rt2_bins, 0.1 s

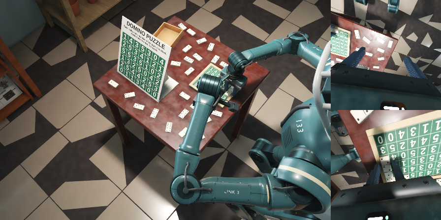R 418 -167 751, -1 1 -100, 99 -13 -2, 34. L 395 131 960, 0 0 -100, 0 100 0, 110. Base. Camera 201 595 1879, 31 -40 -86, -83 -56 -4

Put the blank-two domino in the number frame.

0 128 128 132 127 127 128 177 128 128 128 128 128 128 0 128 128 128
